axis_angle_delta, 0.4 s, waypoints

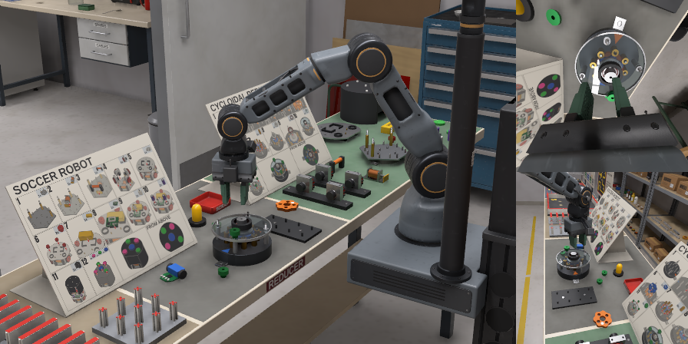R 448 257 142, 0 -1 -100, -93 -37 0, 33. Base. Camera -544 1677 899, 51 -78 -37, -84 -54 -2

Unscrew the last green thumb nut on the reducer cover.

position: -3.1 5.0 -1.7; rotation: 0.00 0.00 -1.00 47.8
base: 0.0 0.0 0.0
